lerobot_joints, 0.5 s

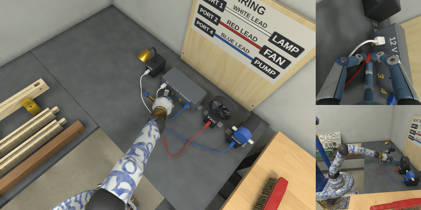R joints 6 28 24 95 50 9 -7, 706 201 18, 71 42 -56, 68 -61 40, 14, tips 0 -14 146, 13 8 147, -13 10 147. Torso joints 292. Base. Camera 340 -65 826, 34 29 -90, 71 -70 4
{"j1.pos": 6.4, "j2.pos": 28.2, "j3.pos": 23.9, "j4.pos": 95.1, "j5.pos": 49.9, "j6.pos": 8.6, "j7.pos": -6.9, "grip.pos": 10, "thumb_x.pos": 0.0, "thumb_y.pos": -14.0, "thumb_z.pos": 146.3, "index_x.pos": 13.4, "index_y.pos": 7.9, "index_z.pos": 146.6, "middle_x.pos": -13.0, "middle_y.pos": 9.7, "middle_z.pos": 147.1, "t1.pos": 292.1, "forward.pos": 0.0, "left.pos": 0.0, "turn_left.pos": 0.0}

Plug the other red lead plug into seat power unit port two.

{"j1.pos": 5.4, "j2.pos": 27.9, "j3.pos": 22.4, "j4.pos": 94.7, "j5.pos": 49.4, "j6.pos": 9.4, "j7.pos": -5.9, "grip.pos": 0, "thumb_x.pos": 0.0, "thumb_y.pos": 2.7, "thumb_z.pos": 137.1, "index_x.pos": -7.3, "index_y.pos": -4.3, "index_z.pos": 133.5, "middle_x.pos": 8.9, "middle_y.pos": -4.8, "middle_z.pos": 132.1, "t1.pos": 291.9, "forward.pos": 0.0, "left.pos": -0.1, "turn_left.pos": 0.0}
